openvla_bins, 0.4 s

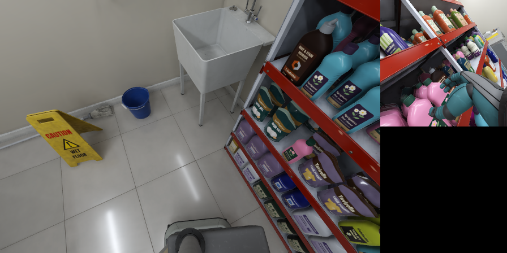R 560 204 248, 74 -54 39, 67 65 -37, 44, tips 13 11 104, 20 68 105, 5 68 105. Base. Head 85 60. Camera 1541, 0 -50 -87

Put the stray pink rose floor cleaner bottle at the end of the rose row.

116 117 184 123 119 122 142 128 128 128 128 128 128 128 128 128 128 128 128 128 128
